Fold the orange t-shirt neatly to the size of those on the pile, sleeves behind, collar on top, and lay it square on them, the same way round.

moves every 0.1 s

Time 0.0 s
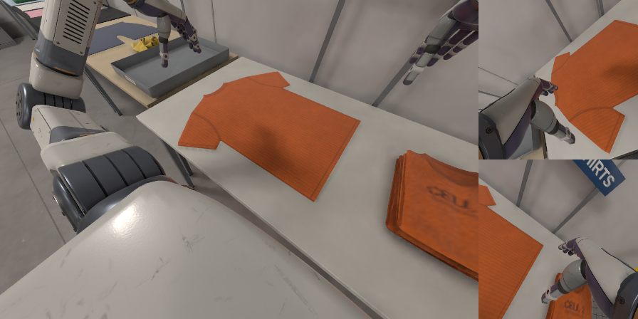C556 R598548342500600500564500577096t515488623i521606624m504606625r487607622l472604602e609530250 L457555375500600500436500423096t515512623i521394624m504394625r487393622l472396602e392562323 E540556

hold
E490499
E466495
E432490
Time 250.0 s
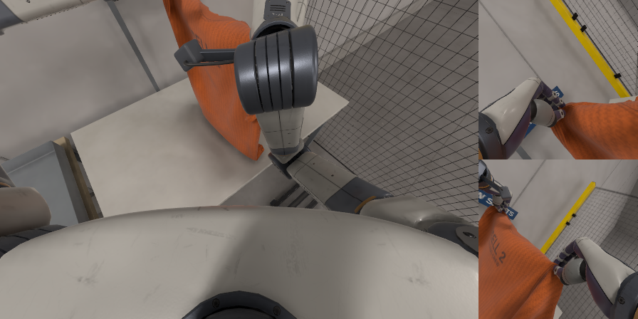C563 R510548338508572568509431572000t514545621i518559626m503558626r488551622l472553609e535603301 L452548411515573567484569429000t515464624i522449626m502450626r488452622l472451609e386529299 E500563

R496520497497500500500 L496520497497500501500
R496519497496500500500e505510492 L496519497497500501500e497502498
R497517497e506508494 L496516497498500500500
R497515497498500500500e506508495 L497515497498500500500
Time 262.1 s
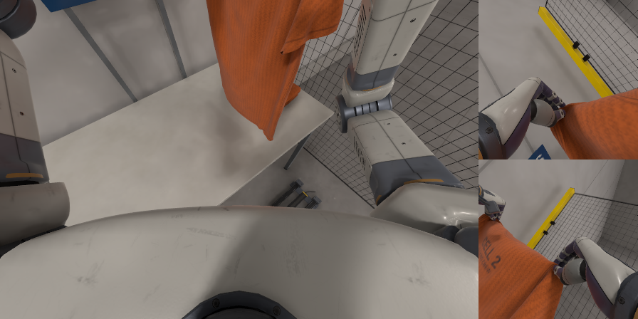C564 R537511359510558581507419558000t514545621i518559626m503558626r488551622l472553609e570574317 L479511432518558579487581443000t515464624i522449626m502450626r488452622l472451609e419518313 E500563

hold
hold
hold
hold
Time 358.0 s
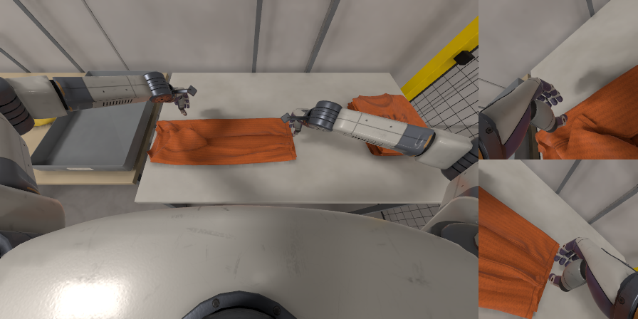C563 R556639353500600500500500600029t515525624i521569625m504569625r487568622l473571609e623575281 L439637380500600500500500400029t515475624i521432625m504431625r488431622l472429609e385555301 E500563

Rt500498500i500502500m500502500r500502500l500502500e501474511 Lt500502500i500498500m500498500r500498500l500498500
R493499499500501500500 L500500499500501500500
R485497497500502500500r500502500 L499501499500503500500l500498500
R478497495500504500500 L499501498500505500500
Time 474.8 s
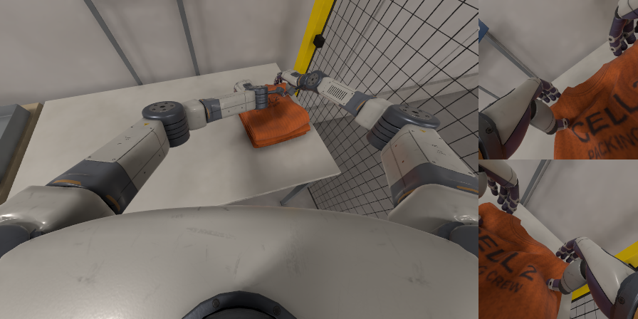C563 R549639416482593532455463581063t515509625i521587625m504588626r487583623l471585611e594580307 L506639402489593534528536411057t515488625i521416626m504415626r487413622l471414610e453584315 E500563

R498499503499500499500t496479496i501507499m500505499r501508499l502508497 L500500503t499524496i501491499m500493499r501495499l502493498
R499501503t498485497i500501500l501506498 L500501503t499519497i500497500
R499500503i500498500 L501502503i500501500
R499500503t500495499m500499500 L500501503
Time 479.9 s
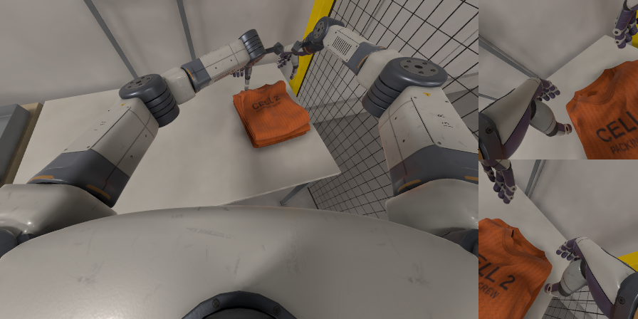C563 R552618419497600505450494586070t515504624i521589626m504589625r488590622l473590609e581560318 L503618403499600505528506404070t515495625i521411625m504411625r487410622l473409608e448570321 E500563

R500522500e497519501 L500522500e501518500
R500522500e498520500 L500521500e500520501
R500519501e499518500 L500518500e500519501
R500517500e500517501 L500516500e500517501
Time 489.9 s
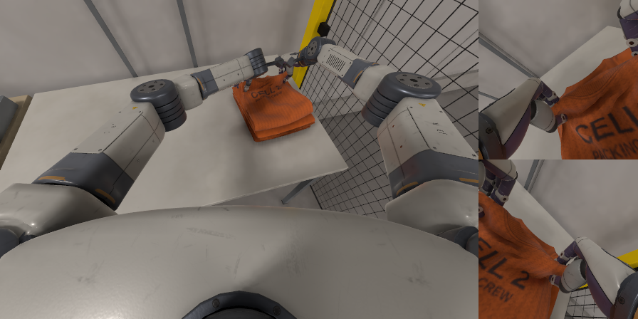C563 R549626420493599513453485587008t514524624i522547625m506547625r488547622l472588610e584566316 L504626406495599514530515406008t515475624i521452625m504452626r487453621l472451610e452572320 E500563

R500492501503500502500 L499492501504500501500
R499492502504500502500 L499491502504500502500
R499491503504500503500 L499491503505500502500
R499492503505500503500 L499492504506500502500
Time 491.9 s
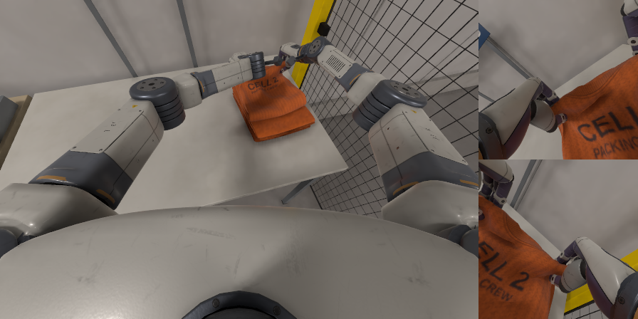C563 R546619429482593533456463582008t515524624i522548625m506547625r488547622l472588610e582571315 L501619415488593535529537412008t515474624i521451625m504451627r487453621l472451610e452571320 E500563

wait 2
R499499500
Re498507499 L500500500
Re497513498
Re496515497
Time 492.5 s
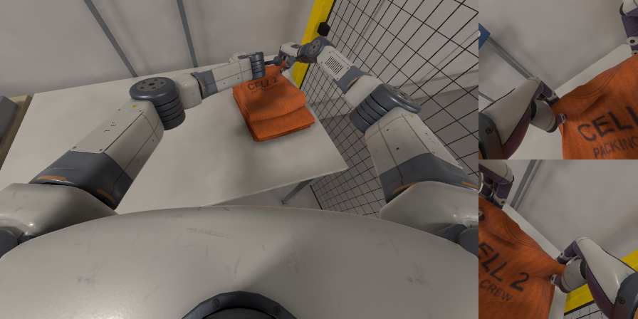C563 R546618429482593533456463582008t515524624i522548625m506547625r488547622l472588610e581573315 L501619415488593535529537412008t515474624i521451625m504451627r487453621l472451610e452571320 E500563

Re495513498
Re493513498
Re492513498 L500500500
Re491513498
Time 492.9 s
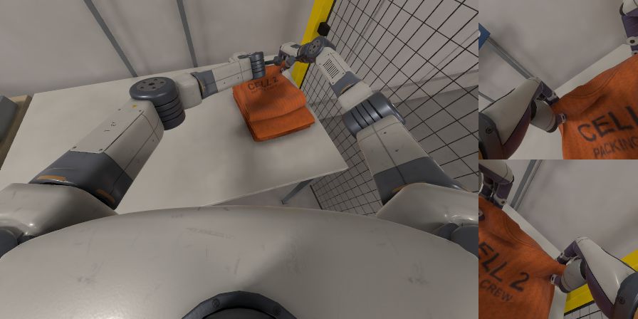C563 R546619429482593533456463582008t515524624i522548625m506547625r488547622l472588610e579578314 L501619415488593535529537412008t515474624i521451625m504451627r487453621l472451610e452571320 E500563

Re490512498
Re489511499
R500500500e488510499
Re488510499
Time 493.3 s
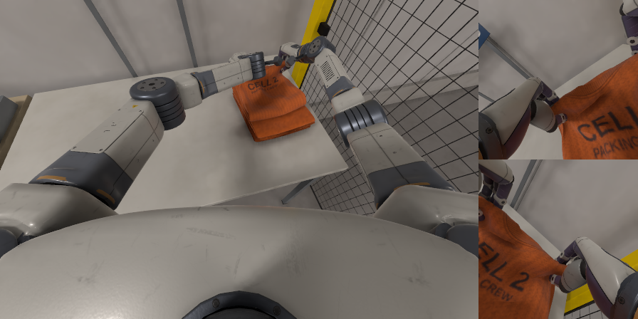C563 R546619429482593533456463582008t515524624i522548625m506547625r488547622l472588610e574583314 L501619415488593535529537412008t515474624i521451625m504451627r487453621l472451610e452571320 E500563

Re487508499
Re486507500
Re485506500
Re484506500
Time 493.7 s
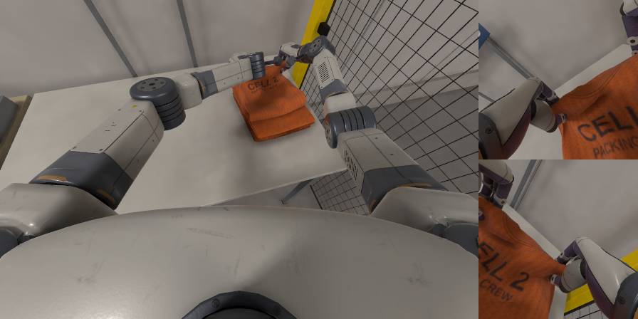C563 R546619429482593533456463582008t515524624i522548625m506547625r488547622l472588610e569586313 L501619415488593535529537412008t515474624i521451625m504451627r487453621l472451610e452571320 E500563

Re484504501
Re484503501
Re483501501
Re483500502
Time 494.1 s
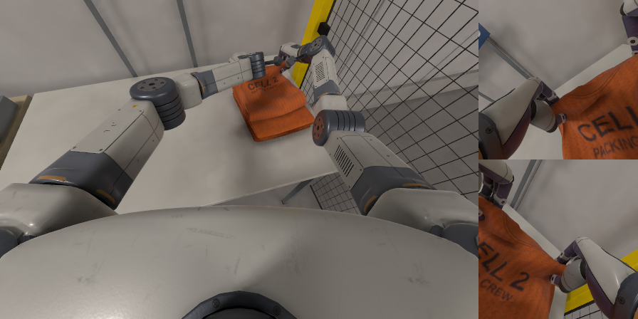C563 R546619429482593533456462582008t515524624i522548625m506547625r488547622l472588610e562587314 L501619415488593535529537412008t515474624i521451625m504451627r487453621l472451610e452571320 E500563

Re483499502
R500500501
R499500502 L499501502501500500500
R499501504501500500500 L499502504502500500500
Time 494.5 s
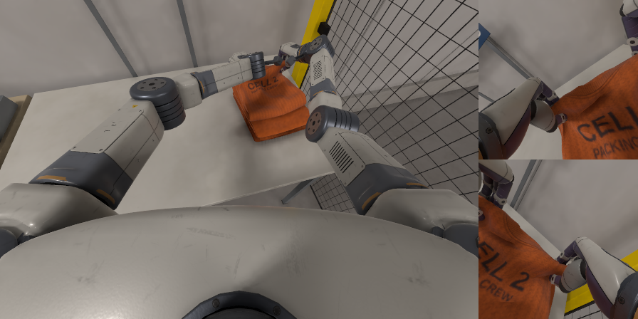C563 R545619429482593533456463582008t515524624i522548625m506547625r488547622l472588610e558586315 L501619415488593536529538412008t515474624i521451625m504451627r487453621l472451610e452571320 E500563

R498502505502500501500 L499504506
R498503506 L498504507502501501500
R498504507502500501500 L498505507502501501500
R498506507 L498506506502500500500
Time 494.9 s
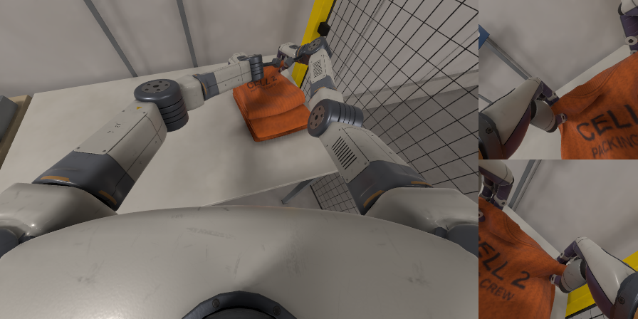C563 R545620432481592535456460581008t515524624i522548625m506547625r488547622l472588610e558583316 L500621418488592538527540413008t515474624i521451625m504451627r487453621l472451610e454572319 E500563

R498508506 L498507505
R498508504 L498508504501500500500
R499508503501500500500 L499509503
R499508501 L500509502
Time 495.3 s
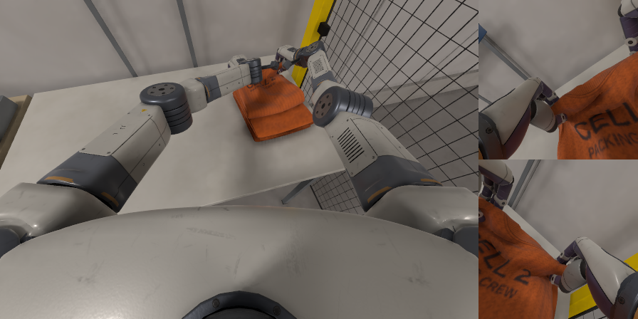C563 R544624434481591536456459580008t515525624i522548625m506547626r488547622l472588610e560576318 L500624420488591539528541413008t515474624i521451625m504451627r487453621l472451610e457574319 E500563

R500508500 L500509501
R500507499 L500508500
R500506498 L500507499
R499506498 L500505499
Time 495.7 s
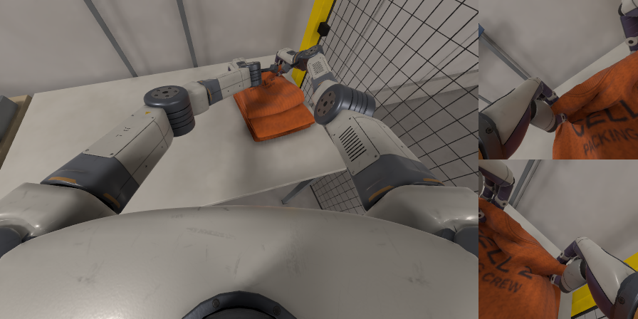C563 R544626433481591536456459580008t515525624i522548625m506547626r488547622l472588610e560575319 L500627420488591539528541413008t515473624i522450625m504451627r487452621l472451610e458575318 E500563

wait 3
Rt504533488 Lt504465486
Rt503529491i497486493m498494496r499504500 L500501500t503469489i498516492m501508494r500497501l499496501
Rt501511497i499508501m498510500r498515502l501497500 L499500501t501488497i500495500m500489500r499484502l497485502
Rt500492500i500526501m498530502r498528501l500498500 Lt500510501i500475501m500475499r499474502l499471501
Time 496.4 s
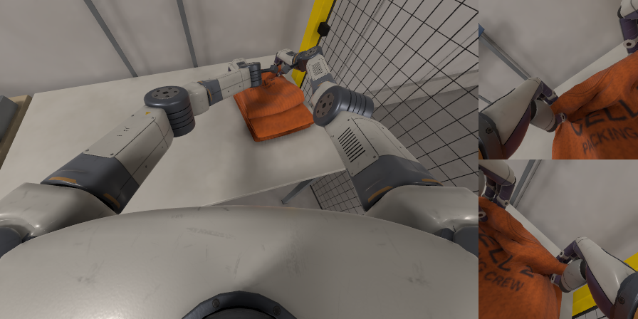C563 R544627433481591536456459580010t515526624i524552626m504551626r487551622l472587610e560576319 L500627420488591539528541413010t515472624i520447626m503447627r487448622l471446611e458575318 E500563

Rt500485501i498529500m500529501r499527500 Lt500518501i500474500m501469500r500474500l501471499
Rt500481501i498525497m500521498r501520499l500501499 Lt500521500i499479498m501477497r501484499
Rt501484500i498514498m500510497r500509499l500502498 Lt500517499i500487498m501489498r501491498l502491498
Rt501487500i499504500m500504499r501506499 Lt500515499i500494499m500498499r501493499l501496499
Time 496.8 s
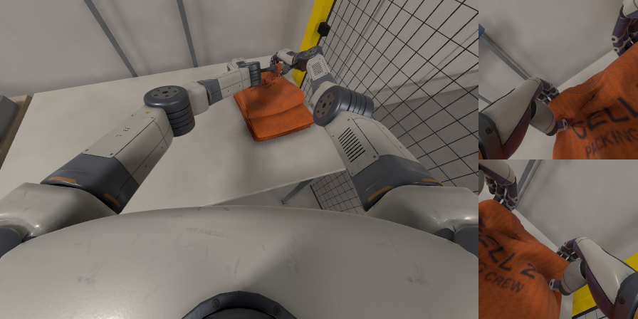C563 R544627433481591536456459580053t514514624i521583625m504580625r487580622l473583611e560576319 L499626420488591539528541413052t516485624i521420625m504417625r487422622l472417610e458575318 E500563

Rt501489500i500500501
Lt499511500
Ri500499500
hold
Rt501500500i500497500m500497500r500497500l500497500 Lt500502501i500504501m500503500r500503500l500503500
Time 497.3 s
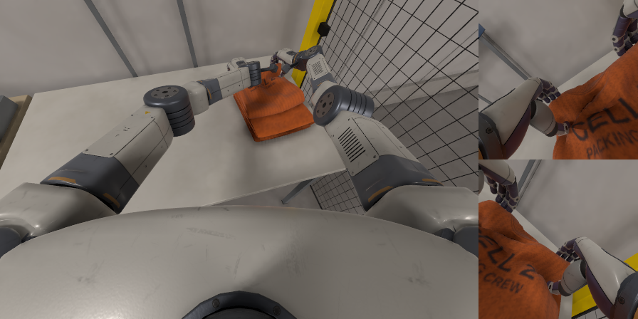C563 R544626433481591536456459580058t515509624i521582626m504582626r487583622l472585609e560576319 L499626420488591539528541413058t515490624i521417625m504417625r488417622l472415609e458575318 E500563

R501501500t501509500i500496500r500494500l500494500 L502501499t500498501i500504500
R501498500t501521498i500490499m500494499 L502498499t500497501
R501495501t502528495i500487498m500492498r500495500l500496500 L501495499t500497500i500502500m500502500r500506500l500505500
R500492501t501519496m500492498r500494500l500495500 L501492499t501489499i500506500m500504500r500507500l500506500e496492503
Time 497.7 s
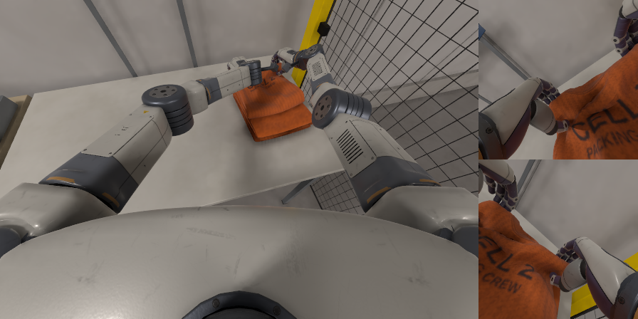C564 R544625433481591536456459580025t516532622i521571624m504574624r487576622l472578609e560577318 L500625419488591539528541413049t515485624i521422625m504421625r488423622l472421609e457575318 E500563

R500490501t500506499m500494499r500492500l500492500 L501490499499500500500t501484498i500509499m500506499l500506500
R501489500t499497502i500498501m500496501r500492500l500492500 L501489499t501489498m500506499r500505500l500505500
R501488500499500500500t499494502r500494500l500494500 L501489499t499508501i500494500m500497500r500494500l500494500
R501487500t500495502i500500501m500498501r500496500l500496500 L500488499499500500500
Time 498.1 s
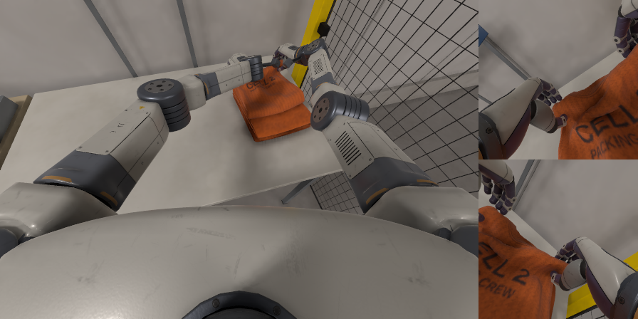C563 R544621433481592535456460580023t515530623i521568625m504569625r487567622l472569609e559578318 L500621419488592538528540413039t515479624i521425625m504424625r488424622l472422610e456572319 E500563

R500491500499500500500t500497501i500499500m500498500r500496500l500496500 L500491499
Rt500498501 Lt500504500
Rr500497500l501497500 L500500500
R501500500t500499500
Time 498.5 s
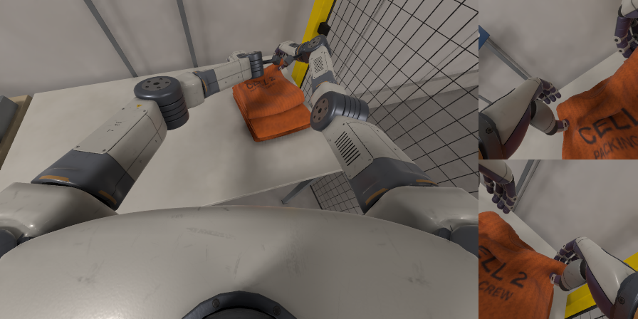C563 R544619433481592535456460581025t515527624i521567625m504568625r487563622l472565609e559579318 L500619419488592538528540412050t515485624i521421625m504421625r488420622l472418609e455571320 E500563

Rt500499500m500499500
Ri500501500
hold
hold
R500500500t500499500 L500500500
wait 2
Rt500494501i500506501m500506501r500507501l499507502
Rt500484501i500516501m500517501r500516501l499519501
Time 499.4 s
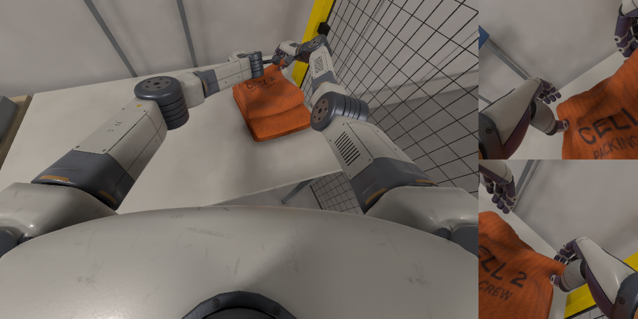C563 R544619433481592535456460581029t515525624i521569625m504568625r487564622l473566610e559579318 L500619419488592538528540412050t515486624i521421625m504421625r488420622l472418609e455571320 E500563

Rt500477500i500522500m500523500r500528500l499526498
Ri500517500m500517500l500518498
Rm500510499l501509498
Rt500496500i500503500m500504500r500505499l501502499
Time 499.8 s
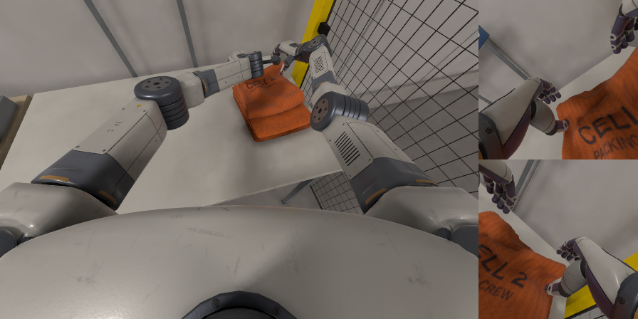C563 R544619433481592535456460581073t515503624i521591626m504590625r487591622l472592608e559579318 L500619419488592538528540412050t515486624i521421625m504421625r488420622l472418609e455571320 E500563

Rl501502499
hold
hold
Rl499504499
hold
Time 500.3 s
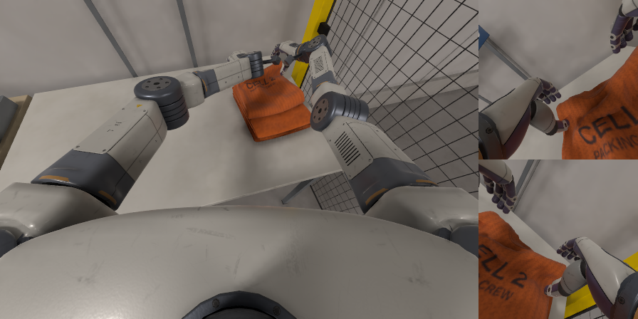C563 R544619433481592535456460581076t515501624i521592626m504592625r487593622l473592608e559579318 L500619419488592538528540412050t515486624i521421625m504421625r488420622l472418609e455571320 E500563

hold
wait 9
R501500500
hold
hold
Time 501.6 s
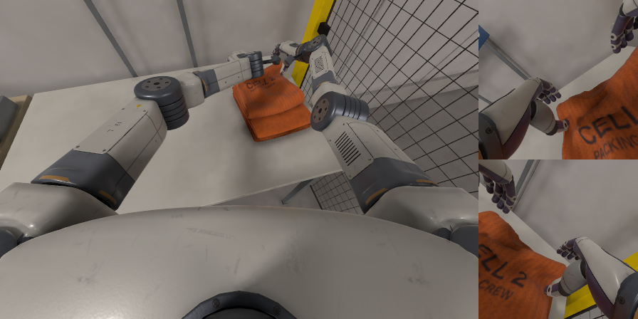C563 R545619433481592535456460581076t515501624i521592626m504592625r487593622l472594607e559579318 L500619419488592538528540412050t515486624i521421625m504421625r488420622l472418609e455571320 E500563

hold
R500497500 L500497500
R500493500 L499494500
R500491500499500499500 L499491499499500500500
R500490499 L499490499
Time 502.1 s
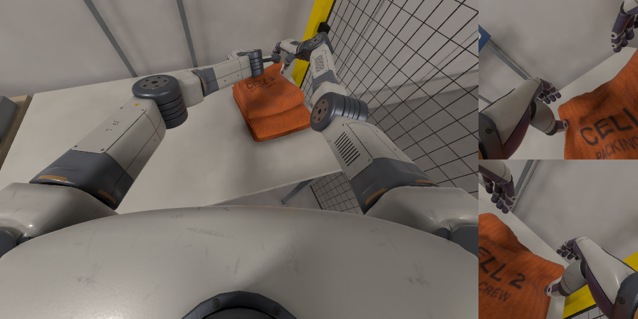C563 R545617433481592534456461581076t515501624i521592626m504592625r487593622l472594607e559579318 L500617419488592537528539412050t515486624i521421625m504421625r488420622l472418609e454570320 E500563

R500489498499500499500 L500489498499501499500
R501490498499500499500 L499489498499500499500
R501489497498499499500 L500489496497500499500
R502489495497499498500 L501489494496501499500
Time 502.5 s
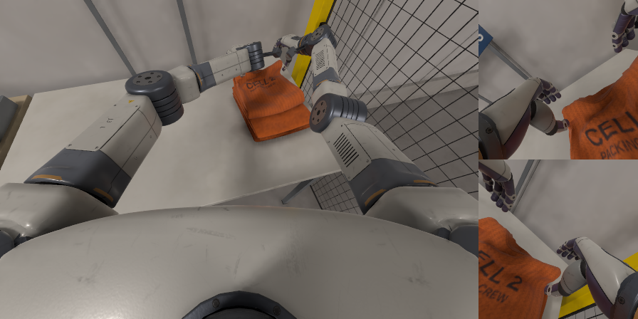C563 R545613432482593533455463581076t515501624i521592626m504592625r487593622l472594607e559579317 L500613418489593535528537411050t515486624i521421625m504421625r488420622l472418609e452568321 E500563

R503490493496500498500 L502490492496501499500
R504492492496500498500 L501491491496500499500
R505493491496500498500 L502493490496500498500
R505494490496499498500 L503494489495501498500
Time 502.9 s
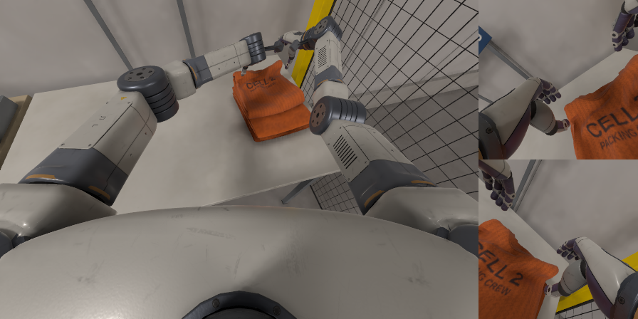C563 R547609429485595528454469583076t515501625i521592626m504592625r487593622l472594607e559581317 L501609414491595530528531409050t515486624i521421625m504421625r488420622l472418609e449566321 E500563

R505496489496499498500 L503496488495501499500
R505497489496500498500 L503496488496500499500
R506497490496500498500 L503497488496500499500
R505497491496500498500 L503497489497500499500
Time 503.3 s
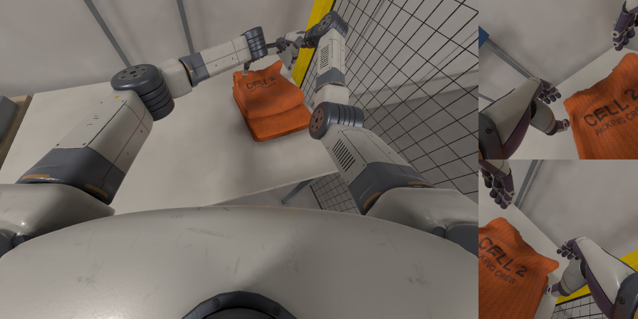C563 R549607424488597522453474584076t515501625i521592626m504592625r487593622l472594607e560584316 L502607409493597524528525407050t515486624i521421625m504421625r488420622l472418609e446565322 E500563

R504498492497499498500 L502498491497500499500
R503499493498499499500 L502499492497500499500
R502499496
R501500498499500500500 L501500498
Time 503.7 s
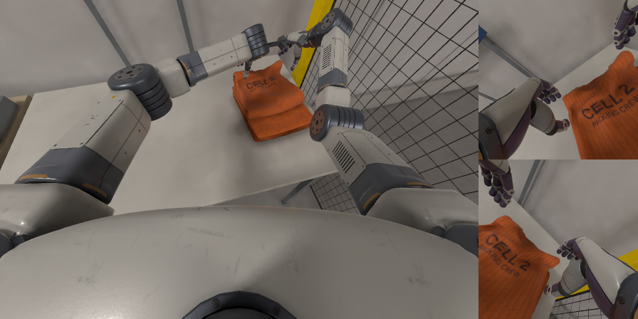C563 R550607421489597519452478585076t515501625i521592626m504592625r487593622l472594607e560585315 L503607405494598521528522407050t515486624i521421625m504421625r488420622l472418609e445565322 E500563

Le500496501
hold
hold
hold
hold
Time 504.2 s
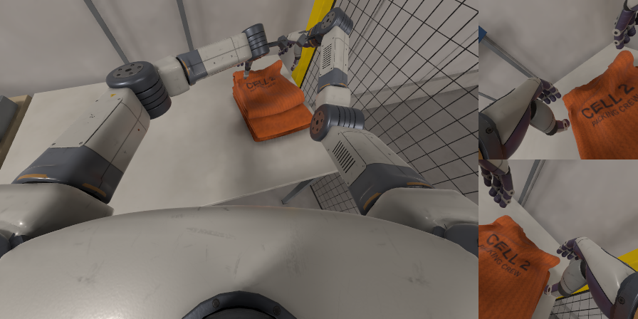C563 R550607421489598519452478585076t515501625i521592626m504592625r487593622l472594607e560585315 L503607405494598521528522406050t515486624i521421625m504421625r488420622l472418609e445564322 E500563

hold
L501500501
hold
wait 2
R501500497t500505500i500496500m500494500r500494500l500497501 L502499496t500494500i500505500m500505500r500505500l500505500
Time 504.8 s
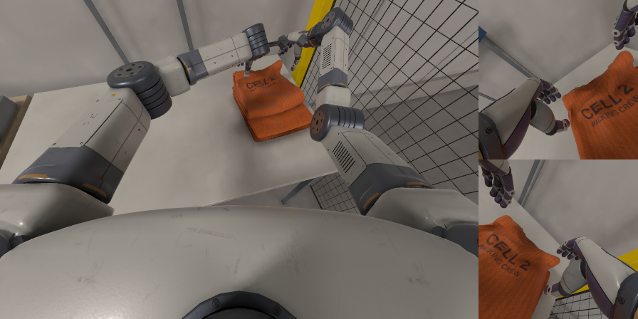C563 R550607421489598519452478585076t515501625i521592626m504592625r487593622l472594607e560585315 L503607406494598521528522406050t515486624i521421625m504421625r488420622l472418609e445564322 E500563

R502500493t500511500i500490500m500488500r500488500l500491502 L503500492
R503500489t500511500i500490500m500488500r500488500l500484502 L504500489i500505500m500505500r500505500l500505500
R504500488500501500500t500511500i500490500m500488500r500488500l500486501 L504500488t500496500i500504500m500504500r500505500l500504500
R504500487t500510500i500489500m500489500r500489500l500489500e505516491 L506500486t501493499i500503500m500502500
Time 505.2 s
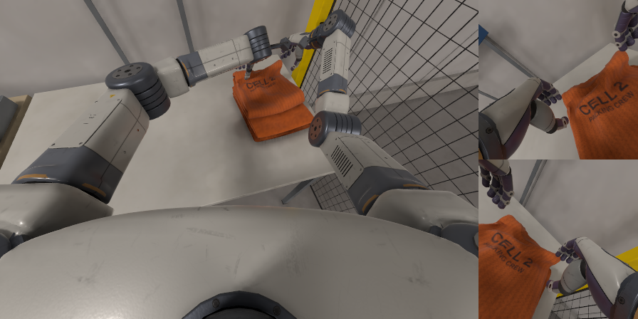C563 R551607418489598519452478585053t515513625i521581626m504579626r487580622l472579610e560590313 L504607402494598521528522406038t515480624i521426625m504427625r488426622l472424609e444565322 E500563

R504501485t500509500i500490500m500495500r500495500l500497500e511516490 L506501485500501500500t500498500m500502500r500502500
R505501484t500502500i500494500m500496500r500496500l501498500e515516489 L507501484t501492498i500504499m500503499
R506501483t500503500i500497500e517515488 L507501483t500502500i500499500m501500500
R505502482i500498499e518515487 L508502481i500500501m500500501
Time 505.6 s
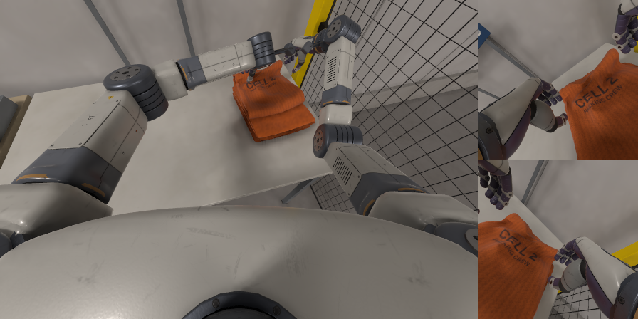C563 R553607411490598519452478585038t515519625i521572626m504572626r487573622l473575610e566596308 L507607395494598521527522406029t516473623i521430625m504429625r488428622l472426609e443566322 E500563

R505502481500501500500t500508499i500495499m500497499e520515486 L508502481m500499501
R506503480t500502500i500501500m500500499e521515485 L508503480
R506504480i500502500m500501500e521513484 L508504480
R506505480e517512485 L508505479
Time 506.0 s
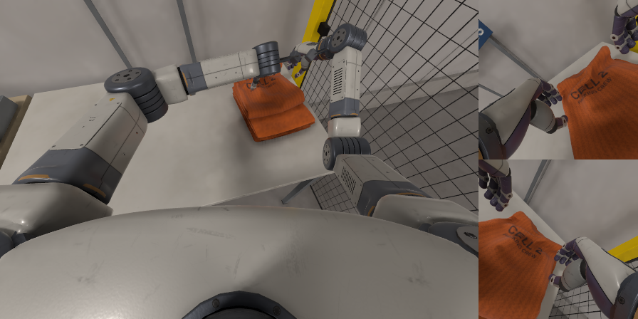C563 R556608403490598520453478586032t515524624i521571625m504571625r487572622l473574610e574603302 L510608387494598521527522406034t515478624i521429626m504428626r488428622l472426609e442567321 E500563

R506506481500499501500m500500501 L508506480
R506507481t500499500 L508507481
R506508482 L507508482
R505509484499499500500 L507509483
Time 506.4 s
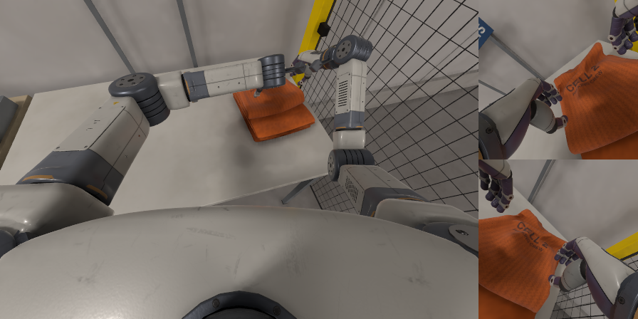C563 R558611396489597520453477585034t515522625i521572625m504571626r487572622l473574610e578608295 L513611379494598521527522406034t515478624i521429626m504428626r488428622l472426609e443570321 E500563

R505510486 L506510485500501501500
R504511488 L505511487
R503512490 L504512489
R503511492500499500500 L504512491
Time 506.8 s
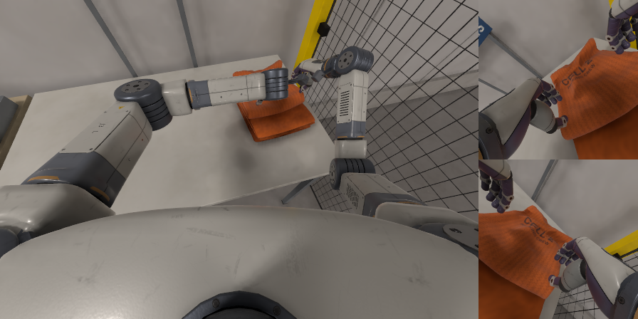C563 R559615390489598519452478585034t515522625i521572625m504571626r487572622l473574610e579612291 L515615374494597522526522406034t515478624i521429626m504428626r488428622l472426609e443573320 E500563

R502511493 L504511493e502503499
R502510494 L503510494
R501510495 L502508495
L501506497
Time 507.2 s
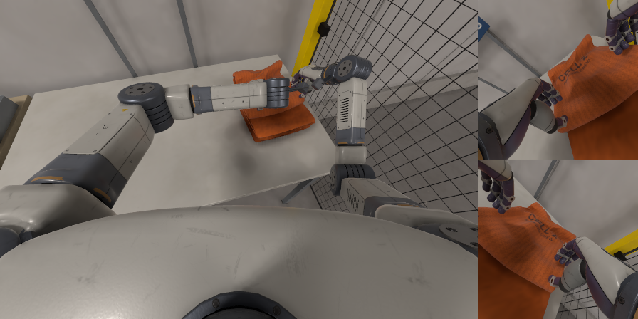C563 R560619388489598519451478585034t515522625i521572625m504571626r487572622l473574610e580614287 L517619371494597521526522406034t515478624i521429626m504428626r488428622l472426609e444575320 E500563

R500502499
L500500500
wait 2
R501501499 L500501499
R501502498 L500503498
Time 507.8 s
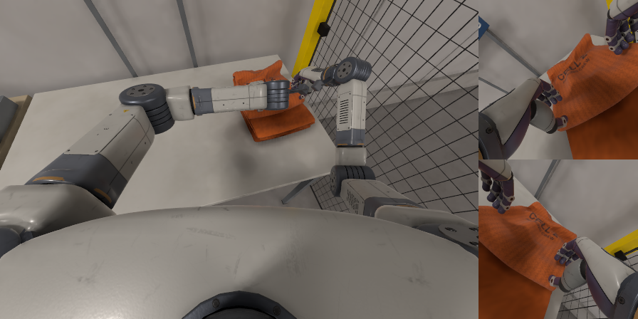C563 R560620387489598519451478585034t515522625i521572625m504571626r487572622l473574610e580615287 L517620371494597521526522406034t515478624i521429626m504428626r488428622l472426609e444575319 E500563

R501503497 L501504496499500499500
R501504496 L501504496
R501504496499500500500 L501504496
R501504496 L501505496
